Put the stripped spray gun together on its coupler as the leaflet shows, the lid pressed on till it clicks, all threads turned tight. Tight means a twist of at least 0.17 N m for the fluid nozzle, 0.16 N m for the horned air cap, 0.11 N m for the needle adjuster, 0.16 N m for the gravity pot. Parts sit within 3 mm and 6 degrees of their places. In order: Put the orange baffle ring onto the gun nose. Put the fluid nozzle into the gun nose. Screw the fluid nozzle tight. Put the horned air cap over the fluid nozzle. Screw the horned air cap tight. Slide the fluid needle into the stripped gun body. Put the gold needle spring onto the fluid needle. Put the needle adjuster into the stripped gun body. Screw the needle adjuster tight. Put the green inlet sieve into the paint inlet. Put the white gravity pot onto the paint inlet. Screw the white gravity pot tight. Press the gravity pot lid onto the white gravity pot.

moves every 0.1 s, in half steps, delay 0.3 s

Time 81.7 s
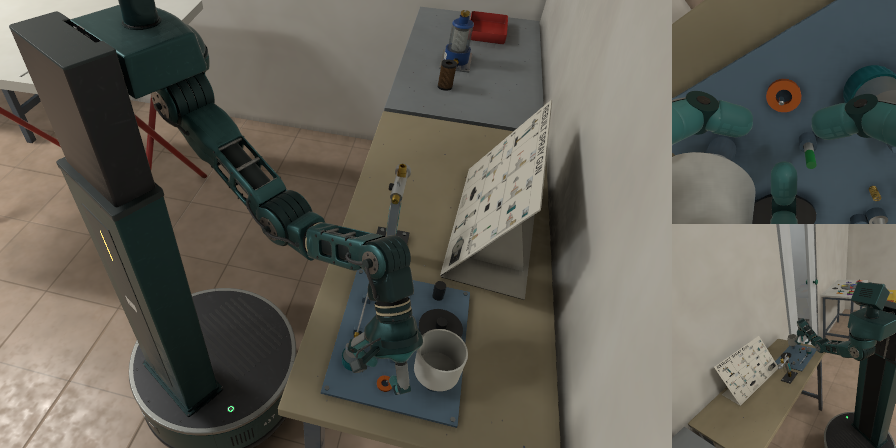C544 R527717376500600500473500596042t500469637i525514636m476514636e478680437

R500522500
R500534500500496500500
R500544500500496500500
R500548500498496500500
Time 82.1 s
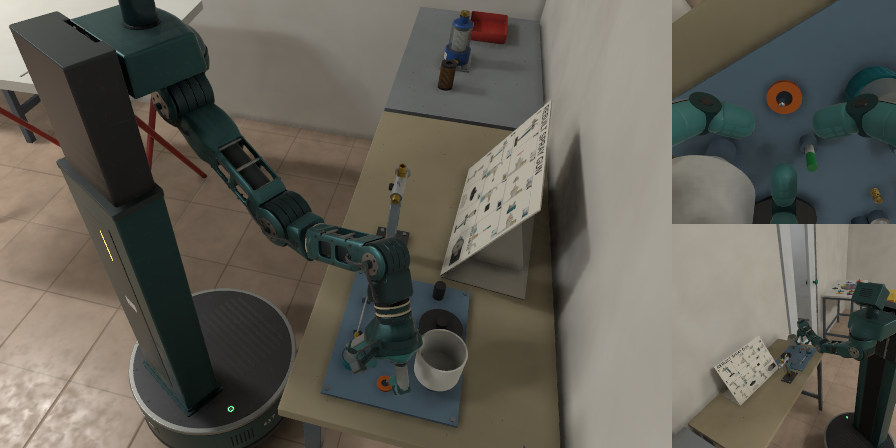C544 R527718376500600500472500596042t500471637i525514636m475515636e477681437

R500544500
R500536500
R500526500500500500500
R500516500
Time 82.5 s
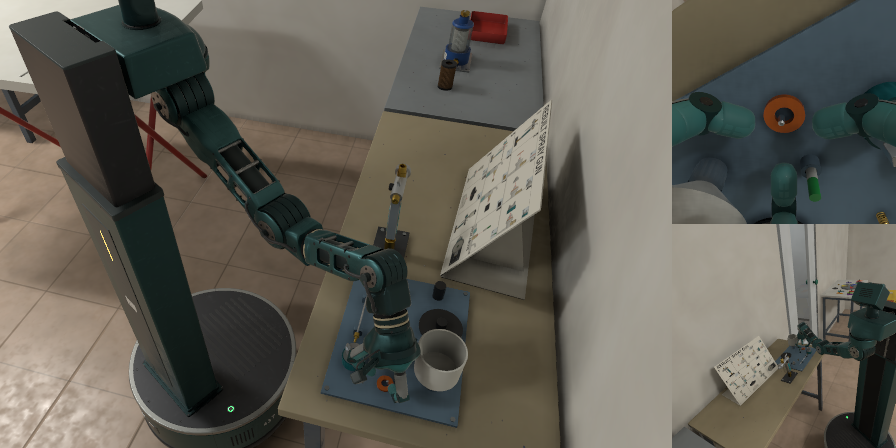C544 R527726376500600500470500595042t500471637i525514636m475515636e476684438

hold
hold
Rt500503499i498499500m502499500
Rt500505500i496497500m504498500
